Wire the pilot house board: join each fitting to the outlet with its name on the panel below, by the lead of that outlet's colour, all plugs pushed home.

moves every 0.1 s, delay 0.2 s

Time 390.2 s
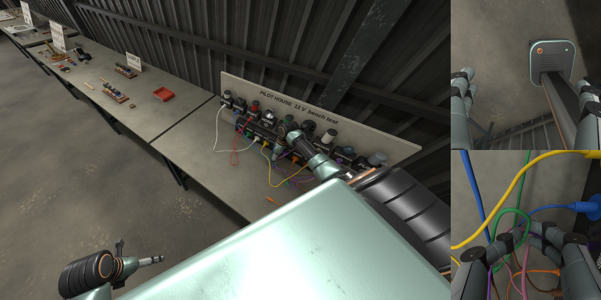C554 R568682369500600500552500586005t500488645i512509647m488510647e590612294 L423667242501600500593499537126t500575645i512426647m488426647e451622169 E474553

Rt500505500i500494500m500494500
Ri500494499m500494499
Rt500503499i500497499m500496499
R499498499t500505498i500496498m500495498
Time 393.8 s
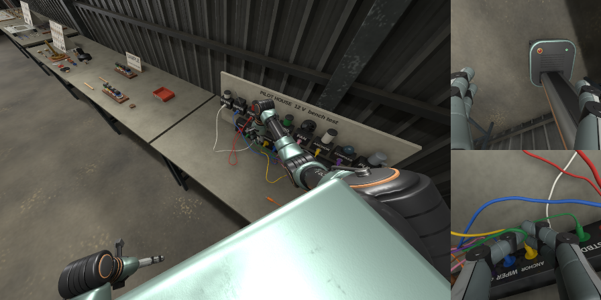C554 R540665387500600500443500582000t500490646i512502647m488506648e562613310 L423667242501600500593499537126t500575645i512426647m488426647e451622169 E474553

R496496501500482500500
R496496500500482500500
R495496500500482500500
R495495500500483500500
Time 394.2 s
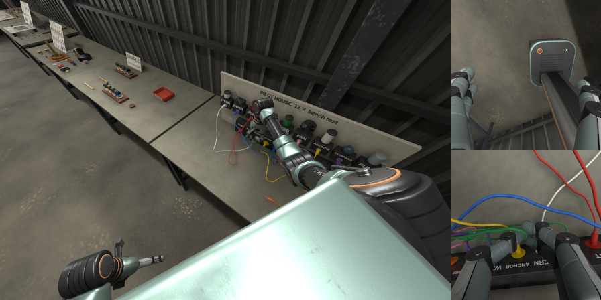C554 R538664387500600500424500565000t500490646i512502647m488505648e561612311 L423667242501600500593499537126t500575645i512426647m488426647e451622169 E474553

R495495500500484500500
R495495500500487500500
R496496500500490500500
R497497500
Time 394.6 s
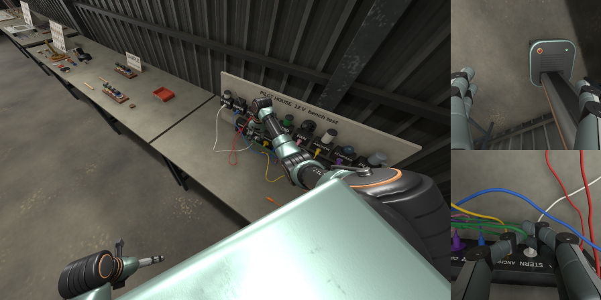C554 R537663388500600500410500544000t500490646i512502647m488505648e560612312 L423667242501600500593499537126t500575645i512426647m488426647e451622169 E474553

hold
hold
hold
hold
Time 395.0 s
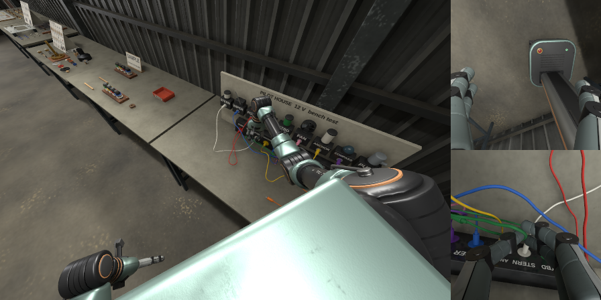C554 R536663388500600500407500536000t500490646i512502646m488505648e559612312 L423667242501600500593499537126t500575645i512426647m488426647e451622169 E474553

hold
hold
hold
R497498500501500503500
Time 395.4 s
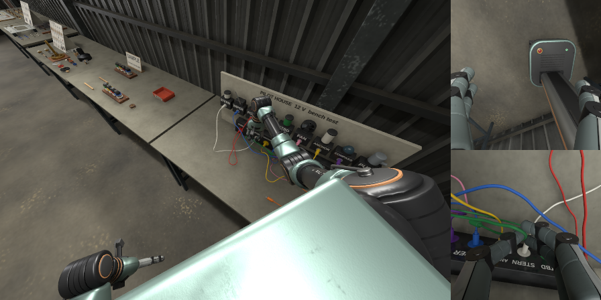C554 R536663388500600500407500536000t500490646i512502646m488505648e559612312 L423667242501600500593499537126t500575645i512426647m488426647e451622169 E474553

R494498501502500505500
R493497501503500506500t500503499i500502500m500499499
R493497501503500507500t500498499i500508500m500505499
R494497501503500507500t500495499i500512500m500509499
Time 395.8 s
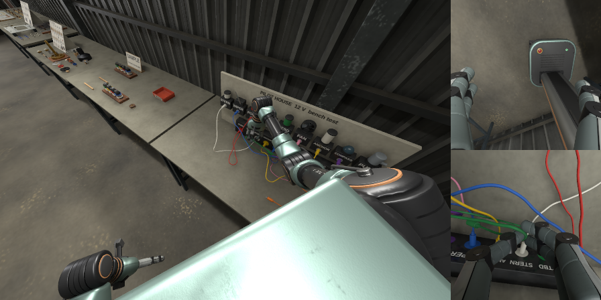C554 R535662388496600501407496536000t500490646i512502646m488505648e560612312 L423667242501600500593499537126t500575645i512426647m488426647e451622169 E474553

R493497501503500507500
R493498501503500506500t500499498
R494498501503500506500t500502498
R495497501t500504498
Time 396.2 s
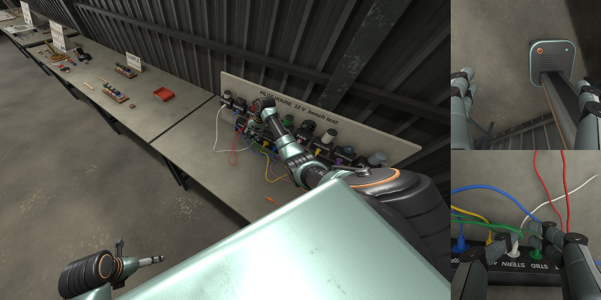C554 R532662389487599505408486535012t500482647i512511646m488512647e563613311 L423667242501600500593499537126t500575645i512426647m488426647e451622169 E474553

Rt500506498
Rt500507498
Rt500508497
hold
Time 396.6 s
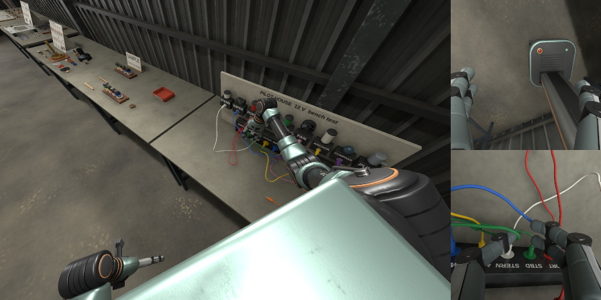C554 R531662390481598507408480535017t500480646i512514646m488514647e565613310 L423667242501600500593499537126t500575645i512426647m488426647e451622169 E474553

Rt500508497
Rt500508498
hold
Rt500507498
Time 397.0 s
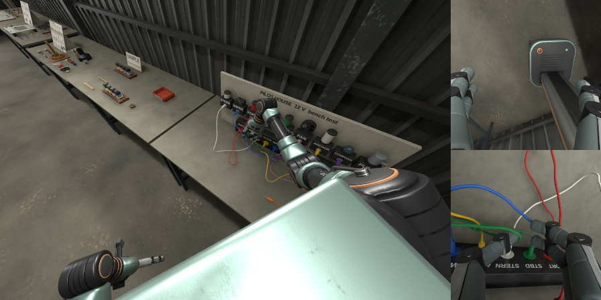C554 R531662390481598507408480535014t500483645i512514646m488514647e565613310 L423667242501600500593499537126t500575645i512426647m488426647e451622169 E474553

L499500499
hold
hold
hold
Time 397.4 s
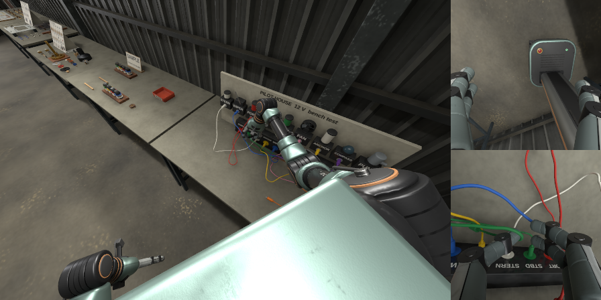C554 R531662390481598507408480535012t500485645i512514646m488514647e565613310 L423667242501600500593499537126t500575645i512426647m488426647e451622169 E474553

hold
R503497494500499500500t500506499
R507495487500498500500t500502499i500496500m500495499
R510493481500494499500t500499500i500495500m500494500
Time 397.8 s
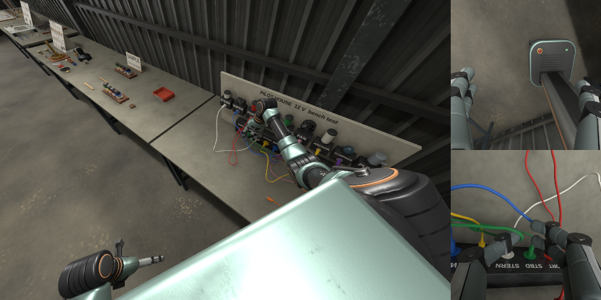C554 R531662390481598507408480535012t500485645i512514646m488514647e565613310 L423667242501600500593499537126t500575645i512426647m488426647e451622169 E474553

R512491477499490498500
R511490474499487498500i500495500m500495500
R509491474499485498500i500495500m500494500
R507492474499483498500i500495500m500494500
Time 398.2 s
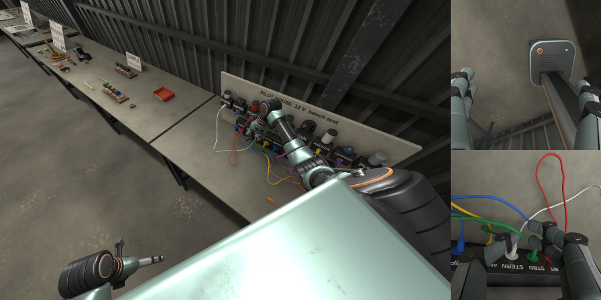C554 R535659383482598505406481527008t500484645i512510647m488509647e572614306 L423667242501600500593499537126t500575645i512426647m488426647e451622169 E474553

R505493474499482497500i500495500m500494500
R504494474500481497500i500495500
R501497475500482497500t500502500i500499500m500498499
R500501475500482497500t500503499i500499499m500498499
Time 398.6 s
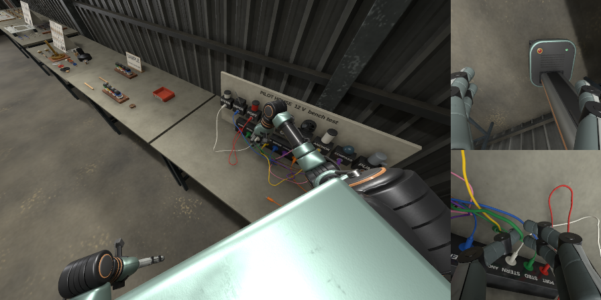C554 R538656372485599501401485503002t500484645i512504647m488503647e580614301 L423667242501600500593499537126t500575645i512426647m488426647e451622169 E474553

R499504476500482498500
R500506477500482498500
R500507478501482497500
R500509479501482497500
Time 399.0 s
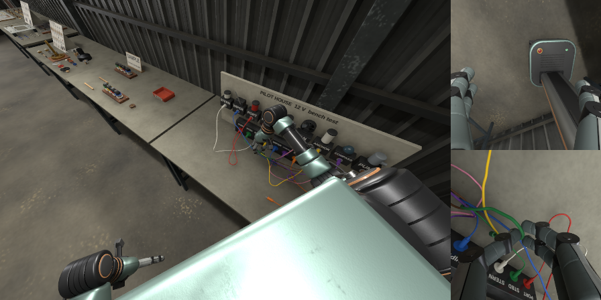C554 R539657362489599498404489476000t500485645i512502646m488501647e583615296 L423667242501600500593499537126t500575645i512426647m488426647e451622169 E474553

R500512478501482498500
R501515479501482498500
R501516481502482498500
R500519483502482498500
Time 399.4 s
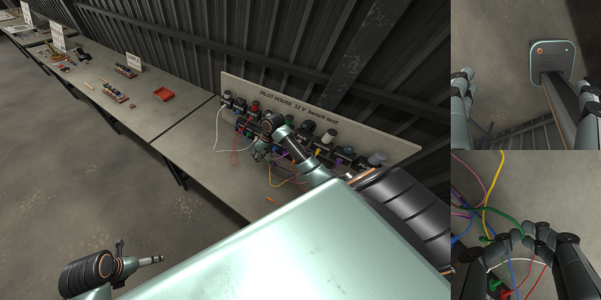C554 R539661353493600497413493451000t500485645i512502646m488501647e585618289 L423667242501600500593499537126t500575645i512426647m488426647e451622169 E474553

R500522484502482497500
R499524488502484498500
R498526491501485498500
R499527494501488499500
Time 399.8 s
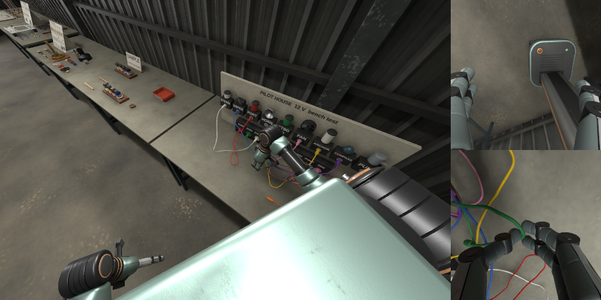C554 R539670346498600498429497430000t500485645i512502646m488501647e583621281 L423667242501600500593499537126t500575645i512426647m488426647e451622169 E474553

R499527496501492499500
R500526498501496499500
R500524499501498500500
R500519499
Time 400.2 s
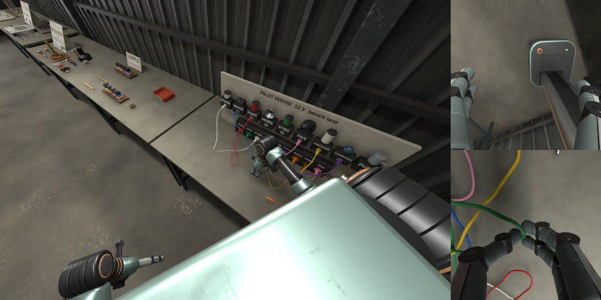C554 R539681344500600499443499418000t500486645i512502646m488501647e579625275 L423667242501600500593499537126t500575645i512426647m488426647e451622169 E474553

R500514499t500502500
R500508499
hold
hold
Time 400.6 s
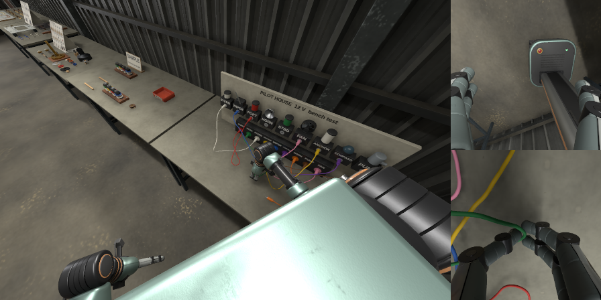C554 R539690344500600500444500417000t500486645i512502646m488502647e576626273 L423667242501600500593499537126t500575645i512426647m488426647e451622169 E474553

hold
Ri500499500
R500501498t500503499m500497498
R498504494
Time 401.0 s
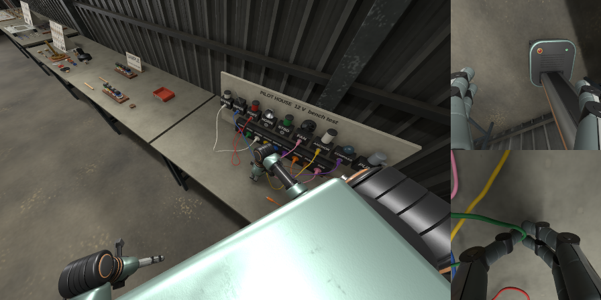C554 R539691344500600500444500417000t500486645i512502646m488502647e575627273 L423667242501600500593499537126t500575645i512426647m488426647e451622169 E474553

R497507491i500498499m500496498
R497507490
R498506492t500501499i500501500m500499499
Rt500496500i500510501m500508500
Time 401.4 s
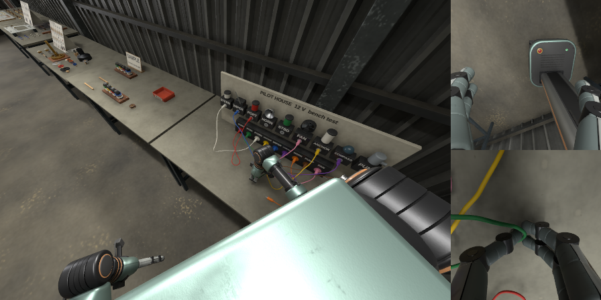C554 R539693342500600500444500417000t500487645i512502646m488502647e575627271 L423667242501600500593499537126t500575645i512426647m488426647e451622169 E474553

R500500499t500491500i500518501m500518500
R500499499t500490501i500519501m500520500
Rt500493500
Rt500497500i500507500
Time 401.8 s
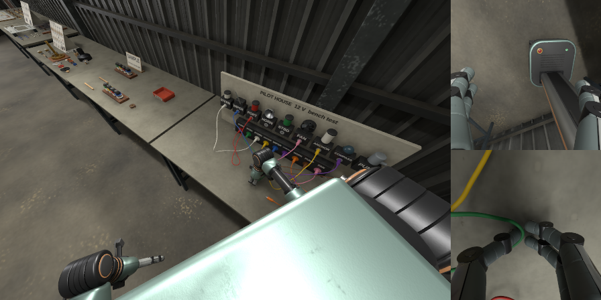C554 R538695340500600500444500417009t500483645i512510646m488509647e574627270 L423667242501600500593499537126t500575645i512426647m488426647e451622169 E474553

hold
hold
R501499502
R502498505
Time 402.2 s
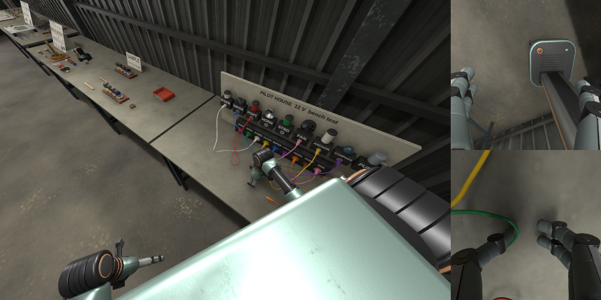C554 R538695340500600500444500417030t500476645i512522647m488523646e574627270 L423667242501600500593499537126t500575645i512426647m488426647e451622169 E474553

R503492507
R504484507
R503474507500503500500
R501466506500509500500
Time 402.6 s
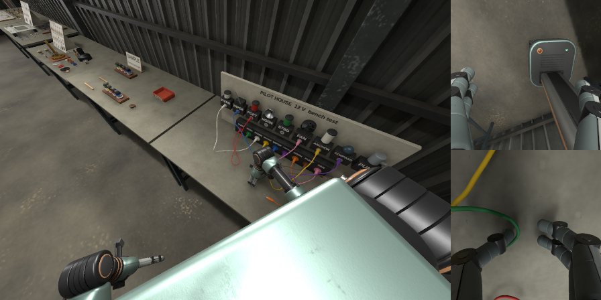C554 R539694342500600500444500417030t500476645i512523647m488523646e575627271 L423667242501600500593499537126t500575645i512426647m488426647e451622169 E474553

R500466505500518500500
R500472505500528500500
R500478506500536500500
R500482506499538500500
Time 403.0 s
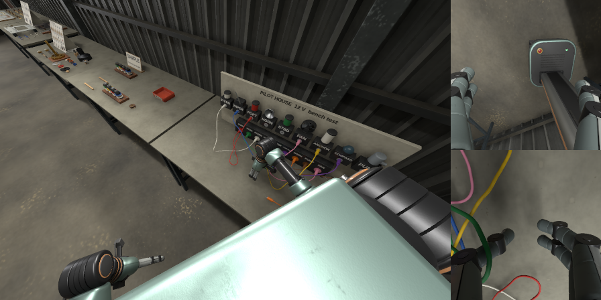C554 R539681345500600500433500426030t500476645i512523647m488523646e579625276 L423667242501600500593499537126t500575645i512426647m488426647e451622169 E474553

R501484508499538500500
R501486510500538500500
R501487512500538500500i500499500
R501488513500537500500t500503499i500497499m500498499
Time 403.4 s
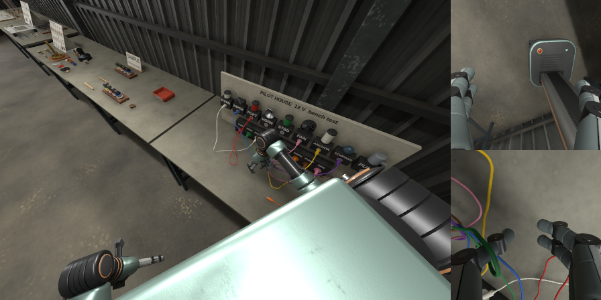C554 R540673348500600500404500470030t500476645i512523647m488523646e580623280 L423667242501600500593499537126t500575645i512426647m488426647e451622169 E474553

R501489514500532500500t500503500i500496500m500497500
R501491513500524499500t500501500i500499500m500499500
R501493509500516499500t500502500i500498500m500498500
R500496503500507500500t500500501i500499500m500500501
